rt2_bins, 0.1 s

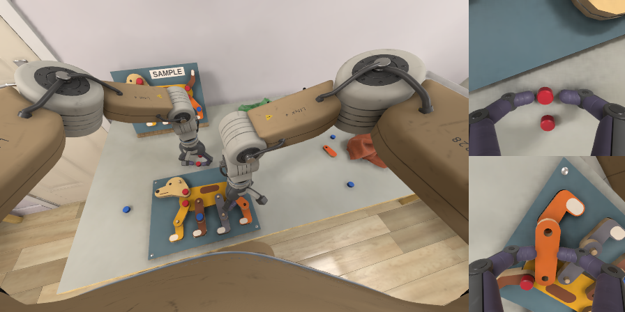R 291 -12 41, -1 0 -100, -75 66 0, 22, tips 0 -20 129, 0 19 130. L 459 154 -1, 0 0 -100, 7 100 0, 30, tips 0 24 130, 0 -23 131. Base. Head 0 53. Camera 99 1 553, 59 0 -81, 0 -100 0

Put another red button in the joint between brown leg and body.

0 128 128 128 128 128 128 240 128 128 128 128 128 128 128 127 128 128 128 128 194 128 128 128 128 128 128 128 128 128 128 128
